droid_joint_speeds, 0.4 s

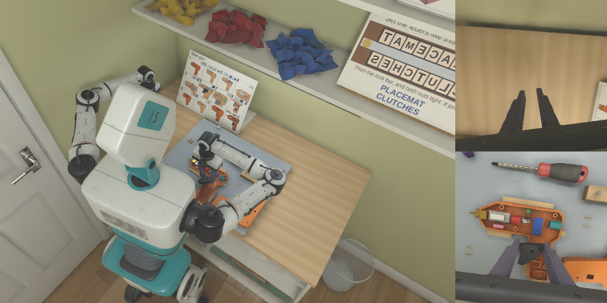R joints 78 27 -83 113 81 -96 95, 376 -71 70, 0 0 -100, -18 -98 0, 51. L joints 98 39 -109 59 -77 81 -69, 591 345 88, 0 0 -100, 100 4 0, 25. Torso joints 375. Base. Camera -360 -444 1342, 57 22 -79, 41 -91 4

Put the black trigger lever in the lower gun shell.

[-0.06, 0.01, -0.05, -0.01, -0.08, 0.05, -0.01, 0.63, 0.00, 0.00, 0.00, 0.00, 0.00, 0.00, 0.00, 0.81, 0.000, 0.000, 0.000, 0.000]
